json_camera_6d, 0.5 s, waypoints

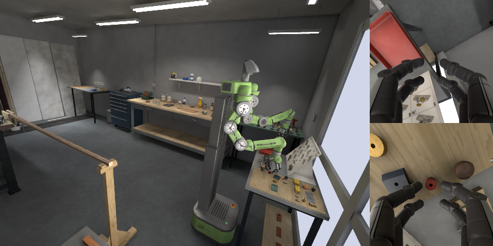R 718 391 1351, -9 94 32, -51 -31 80, 29, tips 18 -22 146, 18 23 147, -18 23 146, -18 -22 147. L 1029 140 1714, -9 95 32, 88 -7 46, 26, tips 18 21 146, 18 -21 147, -18 -21 147, -18 21 147. Base. Camera 766, 8 -94 -32
{"right": {"position": [0.718, 0.391, 1.351], "rotation": [-0.858, 0.090, -0.505, -0.506, -0.314, 0.803], "gripper": 0.029, "thumb": [0.018, -0.022, 0.146], "index": [0.018, 0.023, 0.147], "middle": [-0.018, 0.023, 0.146], "ring": [-0.018, -0.022, 0.147]}, "left": {"position": [1.029, 0.140, 1.714], "rotation": [-0.460, -0.319, 0.829, 0.884, -0.073, 0.463], "gripper": 0.026, "thumb": [0.018, 0.021, 0.146], "index": [0.018, -0.021, 0.147], "middle": [-0.018, -0.021, 0.147], "ring": [-0.018, 0.021, 0.147]}, "base": [0.000, 0.000, 0.000]}

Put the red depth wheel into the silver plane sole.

{"right": {"position": [0.718, 0.400, 1.354], "rotation": [-0.858, 0.092, -0.504, -0.506, -0.313, 0.804], "gripper": 0.023, "thumb": [0.018, -0.017, 0.146], "index": [0.018, 0.017, 0.147], "middle": [-0.018, 0.018, 0.146], "ring": [-0.018, -0.016, 0.147]}, "left": {"position": [1.029, 0.140, 1.714], "rotation": [-0.460, -0.320, 0.828, 0.884, -0.074, 0.462], "gripper": 0.026, "thumb": [0.018, 0.021, 0.146], "index": [0.018, -0.021, 0.147], "middle": [-0.018, -0.021, 0.147], "ring": [-0.018, 0.021, 0.147]}, "base": [0.000, 0.000, 0.000]}
